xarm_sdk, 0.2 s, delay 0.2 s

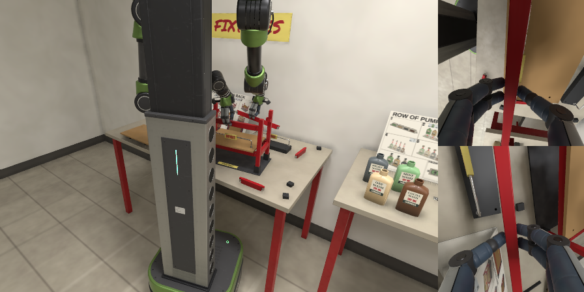R 614 -159 912, -40 18 -90, -85 28 44, 10, tips 0 -13 144, 12 13 146, -12 13 146. L 250 -97 999, -5 -18 -98, 98 -18 -2, 15, tips 0 16 146, 12 -16 146, -12 -16 146. Base. Camera -970 -418 1477, 86 27 -44, 30 -95 1
right.set_servo_cartesian([614.2, -159.0, 911.9, 153.9, 2.3, -109.2])
right.set_gripper_position(64)
right.move_thumb(0.0, -13.4, 144.2)
right.move_index(11.5, 13.2, 146.1)
right.move_middle(-11.5, 13.3, 145.8)
left.set_servo_cartesian([250.4, -97.2, 998.9, -178.9, 11.0, 79.8])
left.set_gripper_position(102)
left.move_thumb(0.0, 16.0, 145.7)
left.move_index(11.5, -16.4, 146.1)
left.move_middle(-11.5, -16.3, 146.0)
base.move(0.0, 0.0, 0.0)

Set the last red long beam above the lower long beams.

right.set_servo_cartesian([614.4, -159.0, 912.5, 153.9, 2.1, -109.3])
right.set_gripper_position(0)
right.move_thumb(0.0, 9.6, 132.5)
right.move_index(11.5, -10.4, 134.2)
right.move_middle(-11.5, -8.3, 135.1)
left.set_servo_cartesian([249.8, -97.5, 1033.8, -178.9, 11.0, 79.8])
left.set_gripper_position(271)
left.move_thumb(0.0, 29.4, 145.6)
left.move_index(11.5, -27.4, 146.1)
left.move_middle(-11.5, -27.3, 146.0)
base.move(-0.1, 0.0, 0.0)
